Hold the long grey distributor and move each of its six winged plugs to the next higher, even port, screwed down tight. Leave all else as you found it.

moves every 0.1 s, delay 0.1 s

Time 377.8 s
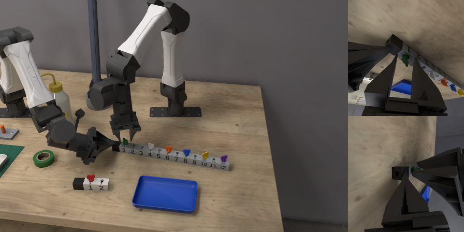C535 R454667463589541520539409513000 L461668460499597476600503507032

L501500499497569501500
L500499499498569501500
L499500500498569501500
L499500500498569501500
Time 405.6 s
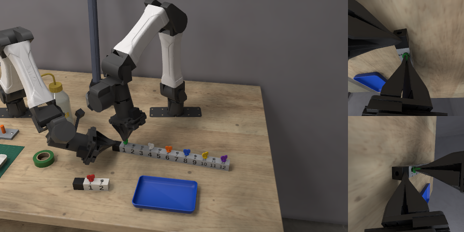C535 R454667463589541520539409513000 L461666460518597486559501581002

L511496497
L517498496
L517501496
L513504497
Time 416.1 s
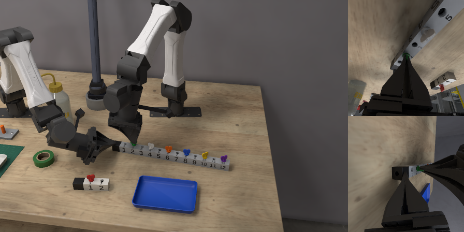C535 R454667463589541520539409513000 L468667458472596504488501401002

L502502497498543500500
L502502497498521500500
hold
hold
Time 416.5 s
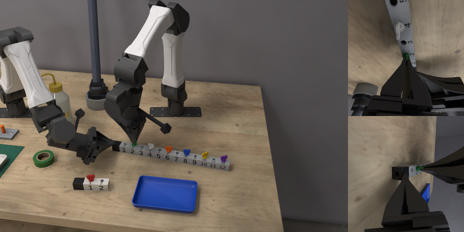C535 R454667463589541520539409513000 L468667458475595516443499418002

L501501498500476498530
L500500499500451498500
L500499500501435499500
L500499499501432499500
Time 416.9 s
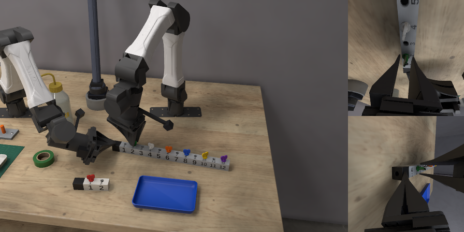C535 R454667463589541520539409513000 L468667458472596507477500403032

L500499499502431500500
L501499499502431500500
L500499500502431500500
L500500500502431500500
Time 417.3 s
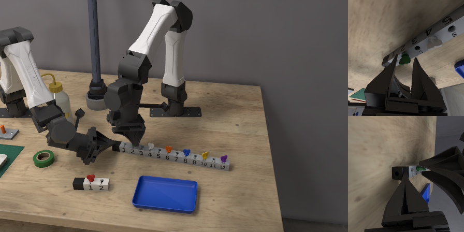C535 R454667463589541520539409513000 L468667458477596485561502421032

L500500499501431500500
L500500499501431499500
L500500499501430499500
L500500500502431500500
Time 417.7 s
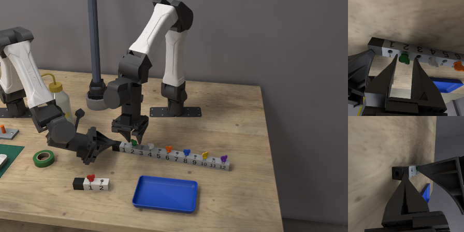C535 R454667463589541520539409513000 L468667458494597475599503488032

L499500500502431500500
L498500501502435500500
L499500501501455499500
hold
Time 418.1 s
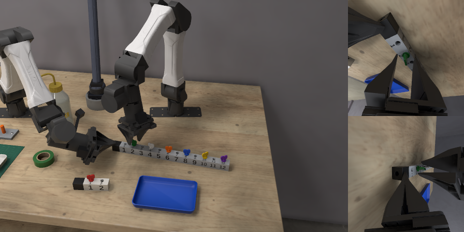C535 R454667463589541520539409513000 L468667458514597482572502569032

hold
hold
L501501499500501500468
L501501499500507500500
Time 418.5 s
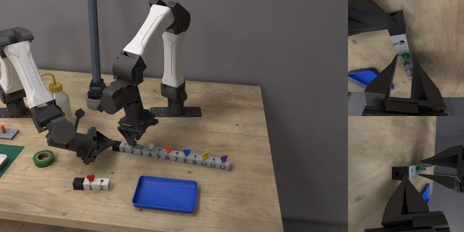C535 R454667463589541520539409513000 L468667458518597485559501581032

L500501499499528500500
L501500499498550500500
L501501499498564500500
L501501499498568500500
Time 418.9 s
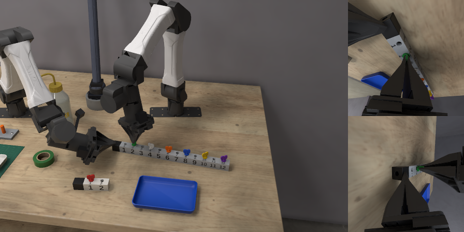C535 R454667463589541520539409513000 L468667458509597478587503549002

L501501499498568500500
L501501499497569500500
L500501499497568500500
L500501499497568500500
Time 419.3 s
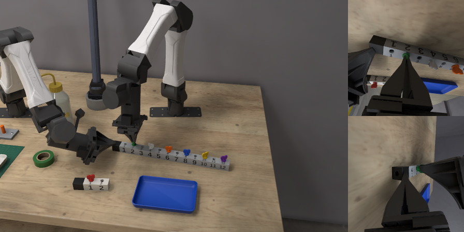C535 R454667463589541520539409513000 L468667458487596477593503464002

L500501499498568500500
L500501499498569500500
L500501499498568500500
L501501499497568500500
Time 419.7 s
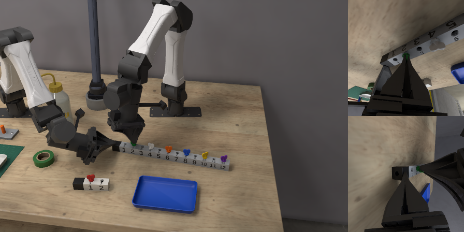C535 R454667463589541520539409513000 L468667458473596493531502405002

L501501498497568500500
L502501498498564500500
L502501498498544500500
L501501498499521500500
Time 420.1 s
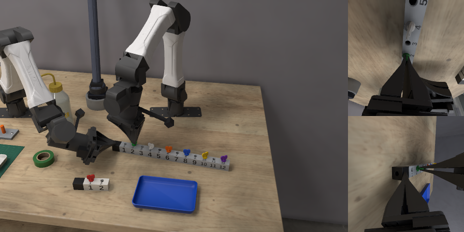C535 R454667463589541520539409513000 L468667458474596514450499413002

hold
hold
L501501498500476499530
L500500498500451499500
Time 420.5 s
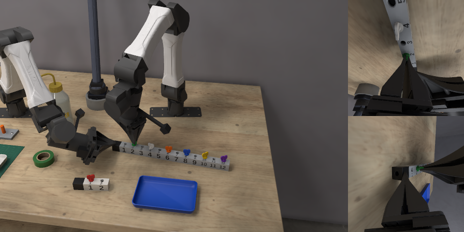C535 R454667463589541520539409513000 L468667458476596516442499418002

L500500499501435499500
L500499499501431499500
L500499500502431500500
L500499500502431500500
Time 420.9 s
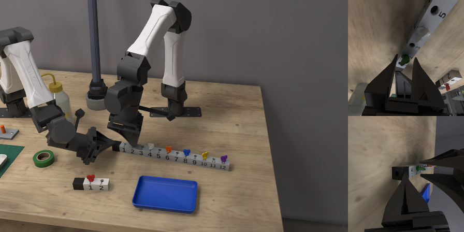C535 R454667463589541520539409513000 L468667458472596495521501402032

L500500500502432500500
L500500499502432500500
L500500499501431500500
L500500500501430499500
